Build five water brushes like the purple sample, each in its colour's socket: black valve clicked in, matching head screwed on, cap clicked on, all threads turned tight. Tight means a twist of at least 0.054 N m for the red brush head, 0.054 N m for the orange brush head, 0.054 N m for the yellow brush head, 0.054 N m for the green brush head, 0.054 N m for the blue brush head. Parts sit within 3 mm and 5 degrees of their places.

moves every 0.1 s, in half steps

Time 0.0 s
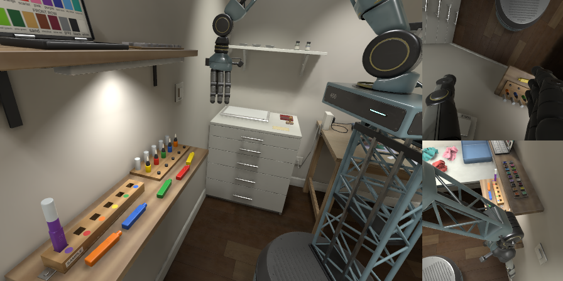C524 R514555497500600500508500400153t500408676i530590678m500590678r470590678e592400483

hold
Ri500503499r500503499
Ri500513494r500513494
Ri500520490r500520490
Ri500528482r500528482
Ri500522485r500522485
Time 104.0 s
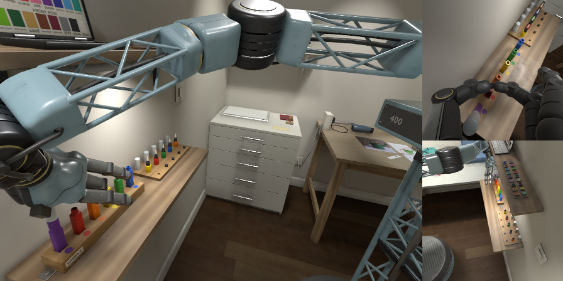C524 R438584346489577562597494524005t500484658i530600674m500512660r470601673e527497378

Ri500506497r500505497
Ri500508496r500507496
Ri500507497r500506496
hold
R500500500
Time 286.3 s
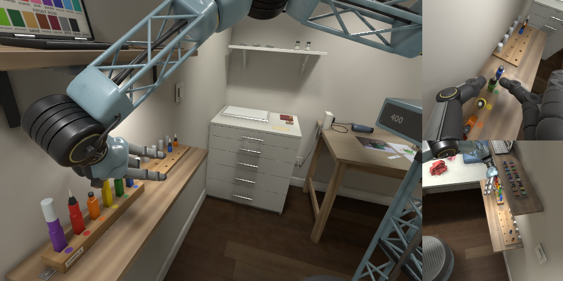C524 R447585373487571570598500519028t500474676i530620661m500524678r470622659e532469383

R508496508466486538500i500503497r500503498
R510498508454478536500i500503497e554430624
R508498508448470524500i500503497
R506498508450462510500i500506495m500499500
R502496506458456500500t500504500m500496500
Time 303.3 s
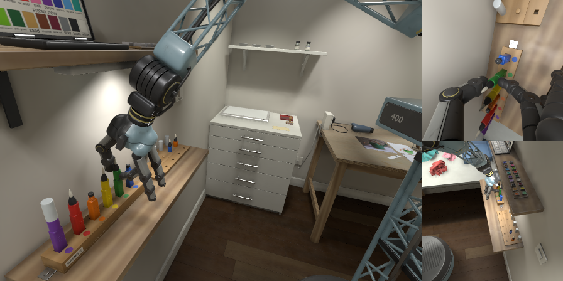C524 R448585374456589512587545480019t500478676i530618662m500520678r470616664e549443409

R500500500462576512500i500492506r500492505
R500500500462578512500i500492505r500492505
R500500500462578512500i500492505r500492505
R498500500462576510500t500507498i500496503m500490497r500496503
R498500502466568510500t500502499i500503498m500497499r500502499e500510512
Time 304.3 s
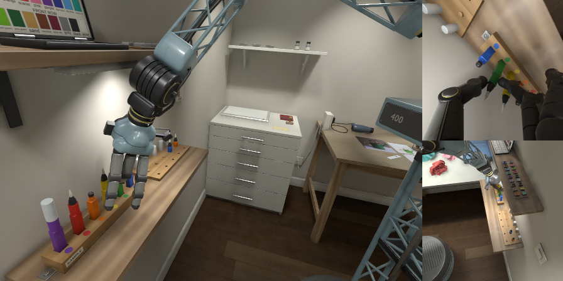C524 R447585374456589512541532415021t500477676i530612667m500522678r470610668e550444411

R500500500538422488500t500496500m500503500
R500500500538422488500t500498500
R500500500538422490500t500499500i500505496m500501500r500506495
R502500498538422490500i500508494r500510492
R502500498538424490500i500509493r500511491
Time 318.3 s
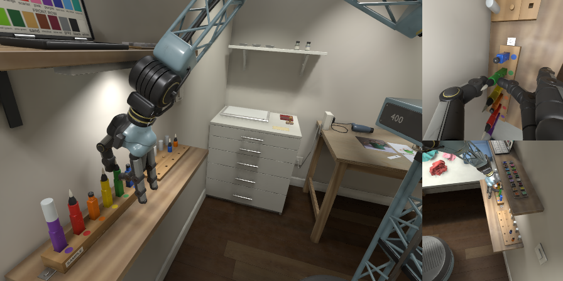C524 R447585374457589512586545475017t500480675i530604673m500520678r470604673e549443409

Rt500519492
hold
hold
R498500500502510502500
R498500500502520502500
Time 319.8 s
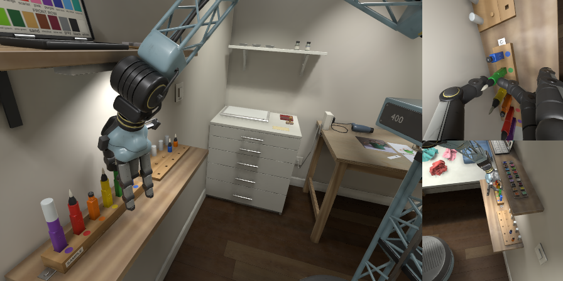C524 R447585374463589526574545449017t500480675i530604673m500520678r470605672e545444401

hold
hold
hold
R500500500500500500500
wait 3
R498500502t500513495i500503498m500477491r500502499
R498500504500500502500t500504499i500501499m500493498r500501500
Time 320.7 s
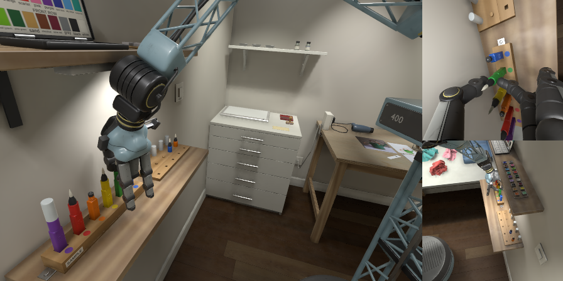C524 R447585374464590525574544449016t500480675i530604673m500519677r470605672e545445401

R498500504t500499500i500501500m500501500
R498500502502502502500
Rt500499500i500502499
R500500500500500502500m500500499
Rt500497500i500501500m500502500r500502499
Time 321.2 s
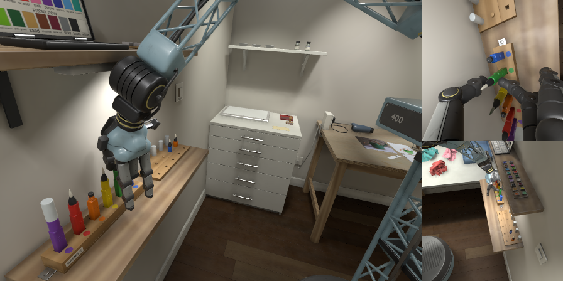C524 R447585374463589526573545449021t500477676i530604673m500522678r470604673e545444401

Rt500497499i500501499m500503500
Rt500497499
Ri500506496m500501500r500505497
Rt500499500i500515490r500510493
R500500500i500514491r500508494
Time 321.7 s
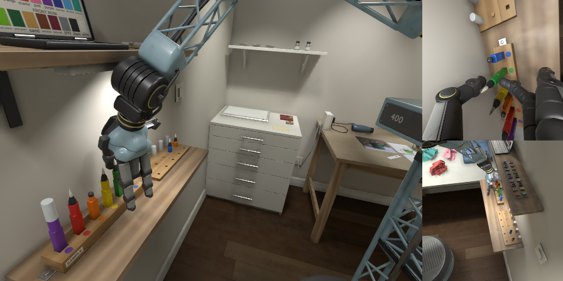C524 R447585374462589526573546449027t500474675i530603673m500524678r470608670e545444401

Ri500516487r500512490
Ri500510492r500510491
Ri500509492r500510492
R502500500500492500500t500499500i500506495
R502500502500478500500
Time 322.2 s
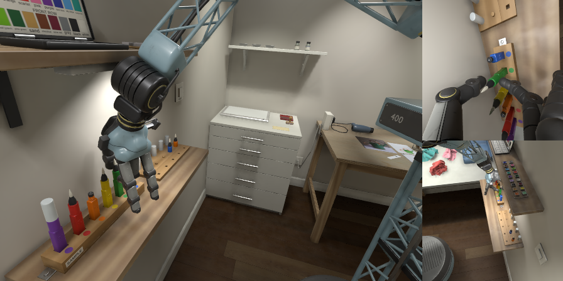C524 R447585374462589525573545449027t500474675i530622659m500524678r470623658e546444401

R504498504502462500500
R504498506500448500500
R504500504500440498500
R502502506500438498500
R500500504498442500500t500502500m500497500
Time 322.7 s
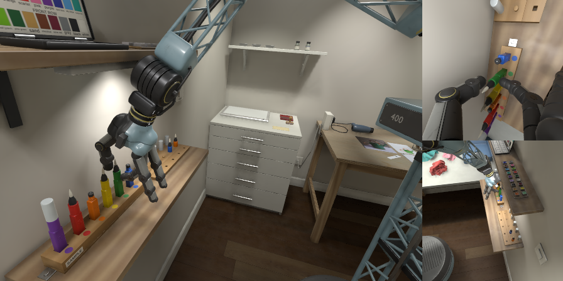C524 R447585375456589508588545487028t500473675i530625657m500524678r470624658e550443411

R500500502498450500500t500504500m500496500
R500500502498464502500
Rt500504500m500496500
Rt500500501m500501500
Rt500502500i500499501m500495499
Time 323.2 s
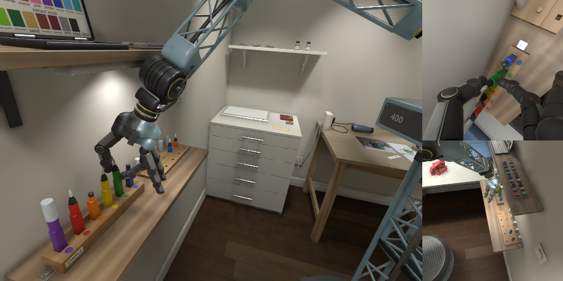C524 R447585375454589495588546510022t500476676i530625657m500521678r470624658e553445419

Rt500505498i500495504m500490496r500496503
Rt500509497i500493506m500486495r500492507
Ri500493506r500490508
Rt500511496i500492506m500484494r500493505
R500500500500504498500t500517493i500492506m500474489r500495504
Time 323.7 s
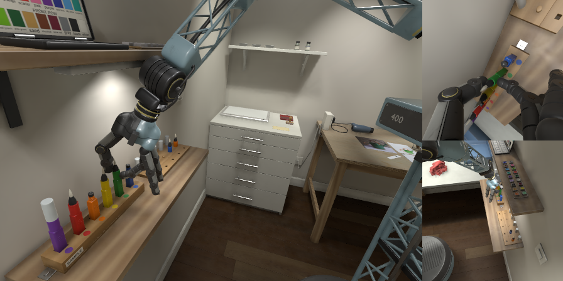C524 R447585375455589495588546510018t500478675i530617664m500519677r470613666e553445419

R500500500500508498500t500519492i500492506m500471487r500494504
R500500498500516500500t500519492i500492505r500493504
R498500498500526502500i500492505m500471487r500495503
R498500496500534502500r500495503
R496500498500538500500i500494503r500494503
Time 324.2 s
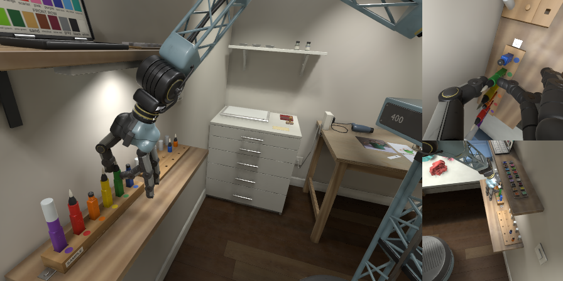C524 R448585375455589503589545495017t500479675i530605671m500519677r470606671e552443414

R496500498500538500500
R496500498500534502500i500495503
R496500498500522502500i500495502r500496502
R496500500r500496502
hold
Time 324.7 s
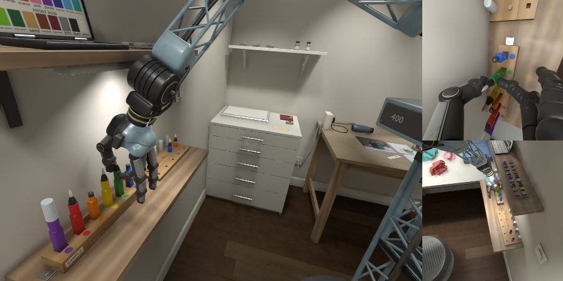C524 R448585374458590512586544475016t500480675i530598675m500519677r470599675e549442407

Ri500497501r500497501
hold
R496500502500506502500
R496500502500516502500
R496500500500526502500
R496500500500532504500
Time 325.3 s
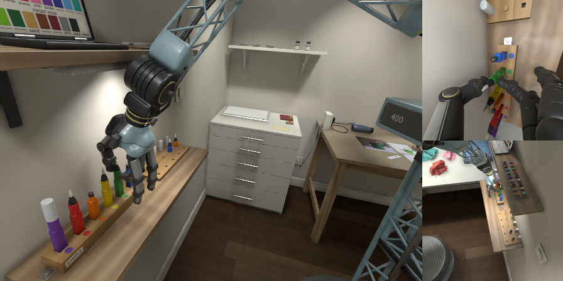C524 R448585374459590516584544468016t500480675i530595676m500518677r470595676e548442405

R496500500500534504500
R496500502500534502500
R496500502502526502500
R496500504502514502500
hold
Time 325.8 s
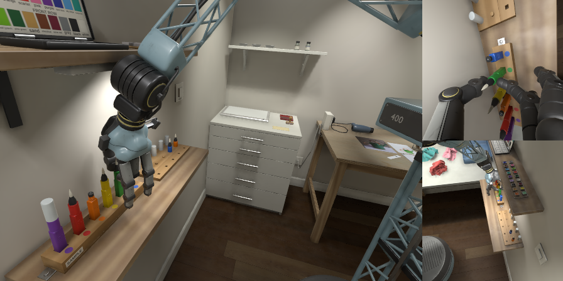C524 R447585373463590525575544450015t500480675i530595676m500518677r470595676e546443400

hold
R500500500500500500500
hold
hold
hold
R498500504t500515494m500476490
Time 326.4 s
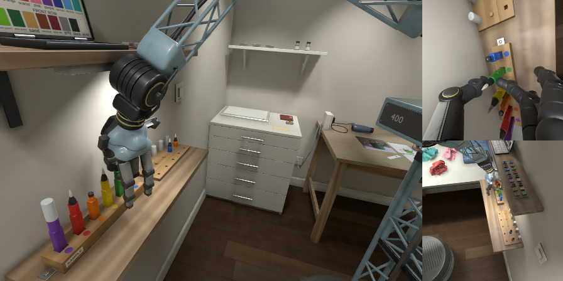C524 R448585373464590524575543450015t500480675i530595676m500517677r470595676e545444400

R496500506502500504500t500506498m500490497
Rt500499500m500500501
Rm500501500
R498502502500502502500
Rt500500499m500500499
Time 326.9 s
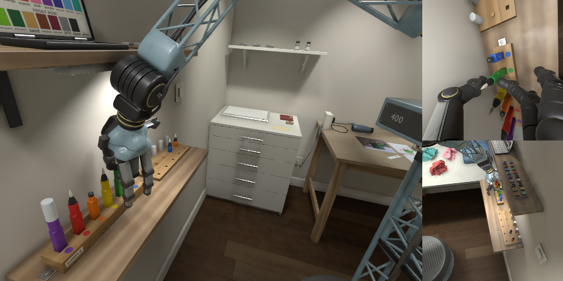C524 R447585374463590525574544450019t500477675i530595676m500520677r470595676e546443400

Rt500498500m500501500
Rm500502500
Rt500498500
hold
Rt500500499
Rt500501500i500506497m500501500r500505497
Rt500499500i500517491m500502500r500516491
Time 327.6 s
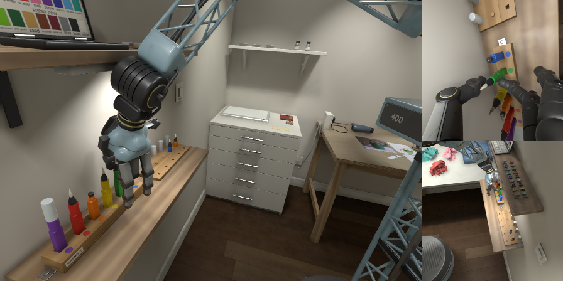C524 R447585374463589525574545450023t500476675i530595676m500522677r470596676e545444400

Rt500498501i500520489m500502501r500520488
Ri500519488m500502501r500519488
Ri500514489r500515489
Ri500510492r500509493
Rr500507495
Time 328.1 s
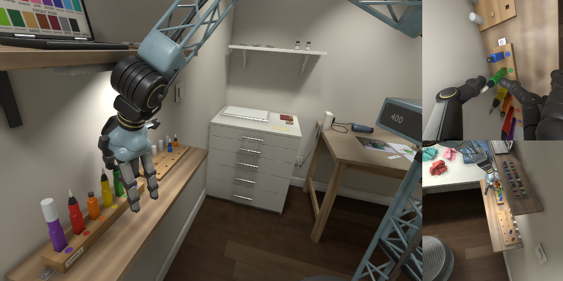C524 R447585374463589525574545450027t500474676i530619661m500524678r470619661e545444400

Ri500504497
R502498502500500502500
R512492508
R522486518502498500500t500501500m500499500
R534480534506492498500
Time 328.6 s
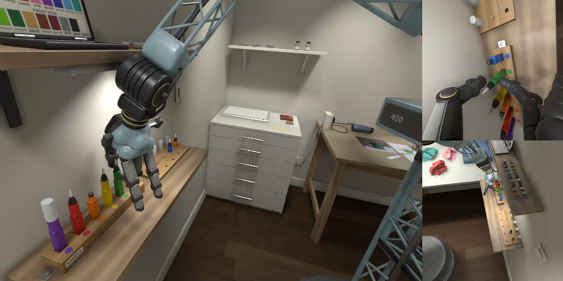C524 R449584375462589525574546450027t500474676i530625657m500524678r470625657e547441400

R542478552514482496500
R548488576524468492500
R546502596534456488500
R540520608538452486500
R536528612540452486500t500499500
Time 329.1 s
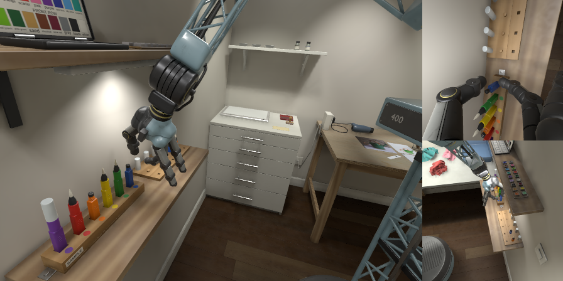C524 R460583395460585533587547485025t500475676i530625657m500523678r470625657e553433404

R536532612540454484500
R534534610540454482500
R530538610540456480500
R530542610540458480500
R528540608540458478500
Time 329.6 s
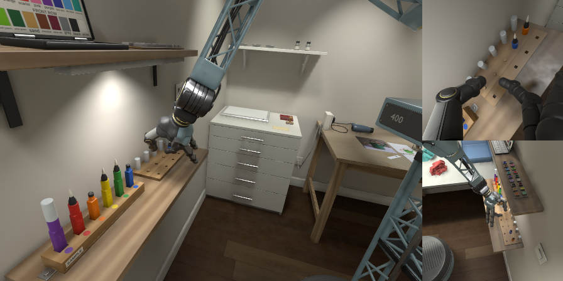C524 R467592424456578545589530535026t500474676i530625657m500523678r470625657e553437408

R528540608542458478500
R524536598540462478500
R520532584536466480500
R508524562526478484500
R498516542516488492500
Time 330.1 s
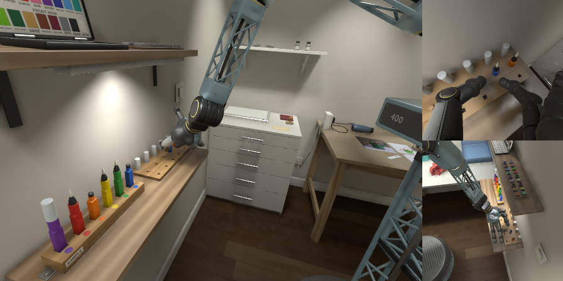C524 R473600447454571554575498566026t500474676i530625657m500523678r470625657e549444411

R494508522
R498504510502500500500
hold
hold
hold
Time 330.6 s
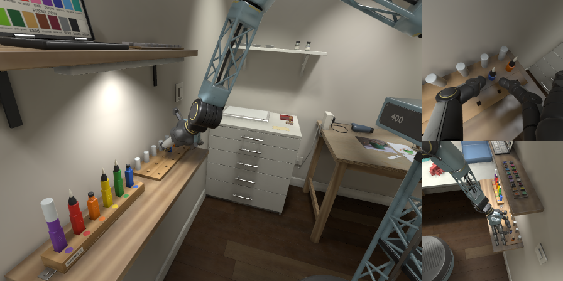C524 R472602450454570555574495568026t500474676i530625657m500523678r470625657e548446411

hold
hold
Re494496482
Re484494454
R500498498e478494434
Re476496426
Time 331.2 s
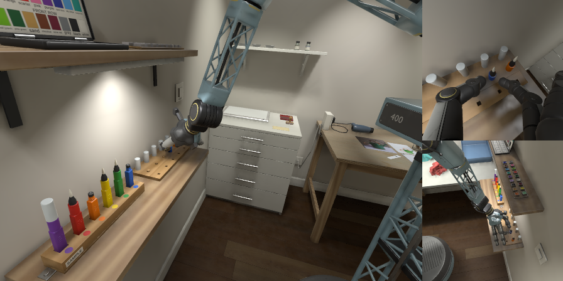C524 R472602450454570555574496568026t500474676i530625657m500523678r470625657e546445404

Re476500426
Re478502428
Re480504428
Re480508430
R500498500e482510430
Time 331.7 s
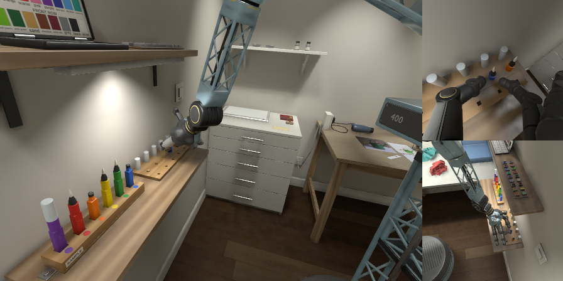C524 R472602450454570555573496568026t500474676i530625657m500523678r470625657e541446387

Re484512432
Re484516436
Re486516438
Re488518440
Re488520442
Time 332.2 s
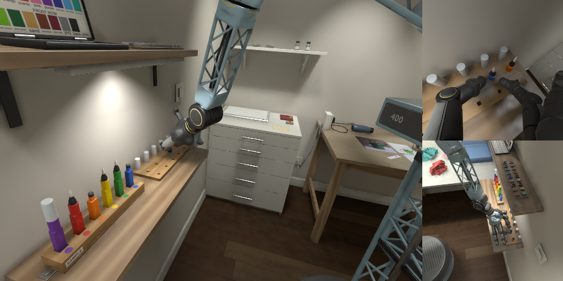C524 R472602450454570555573496568026t500474676i530625657m500523678r470625657e537450372

R500498500e490520446
Re490520448
Re492522450
Re492522452
Re494524454
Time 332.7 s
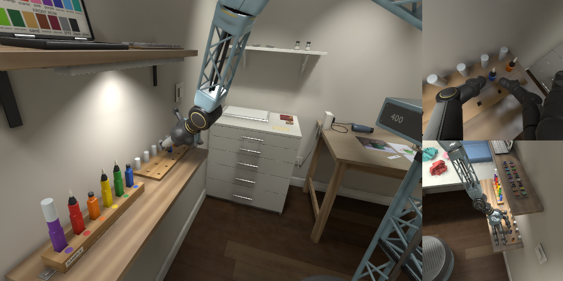C524 R472602450454570555573496568026t500474676i530625657m500523678r470625657e535454360

Re494522458
Re496522458
Re496522460
Re496524460
R500498500e496524462
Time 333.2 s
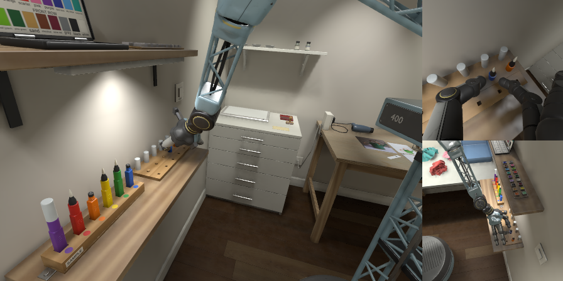C524 R472602450454570555573495568026t500474676i530625657m500523678r470625657e534460350

Re498520464
hold
hold
hold
R498506504
